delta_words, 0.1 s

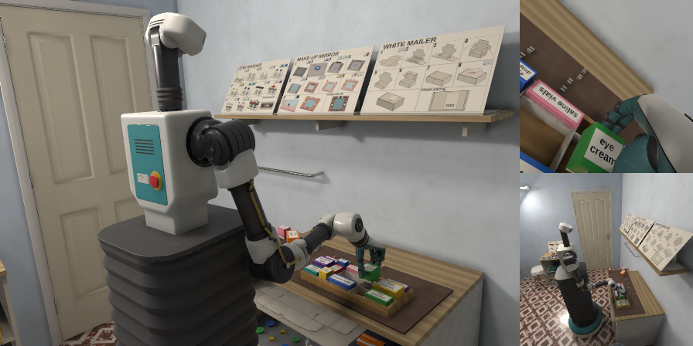R 337 597 1149, 9 100 -1, 75 -6 65, 52, tips 15 12 124, 24 79 126, 6 79 125, -10 42 58, -22 41 52. Base. Camera 699, -1 21 98, 100 6 0

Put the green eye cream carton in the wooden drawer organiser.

R right 1 down 7 tipaway 0 close 14t500507499i499496500m500497499r500500500l500500500 B500500500
